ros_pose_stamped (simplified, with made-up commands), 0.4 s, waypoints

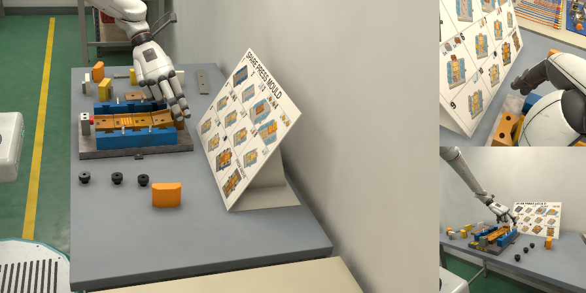R 647 5 104, 37 -2 -93, 2 -100 3, 136, tips 21 -15 175, 33 144 178, 9 146 178, -14 57 94, -31 56 85. Base. Camera 409 -1281 750, 24 82 -52, 97 -25 6
pose: {position: {x: 0.6466, y: 0.0047, z: 0.1044}, orientation: {x: 0.982, y: 0.013, z: 0.189, w: 0.014}}
gripper: {position: 0.1363}
thumb: {thumb_x: 0.0214, thumb_y: -0.0147, thumb_z: 0.1753}
index: {index_x: 0.0327, index_y: 0.1443, index_z: 0.1784}
middle: {middle_x: 0.0087, middle_y: 0.1462, middle_z: 0.1781}
ring: {ring_x: -0.0138, ring_y: 0.0575, ring_z: 0.0938}
little: {little_x: -0.0306, little_y: 0.0555, little_z: 0.0848}
base: {forward: 0.0000, left: 0.0000, turn_left: 0.000}

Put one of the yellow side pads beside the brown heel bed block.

pose: {position: {x: 0.6461, y: 0.0110, z: 0.1104}, orientation: {x: 0.982, y: 0.010, z: 0.187, w: 0.013}}
gripper: {position: 0.1214}
thumb: {thumb_x: 0.0213, thumb_y: -0.0016, thumb_z: 0.1771}
index: {index_x: 0.0337, index_y: 0.1391, index_z: 0.1786}
middle: {middle_x: 0.0090, middle_y: 0.1410, middle_z: 0.1783}
ring: {ring_x: -0.0139, ring_y: 0.0575, ring_z: 0.0936}
little: {little_x: -0.0301, little_y: 0.0556, little_z: 0.0845}
base: {forward: -0.0005, left: -0.0004, turn_left: 0.000}
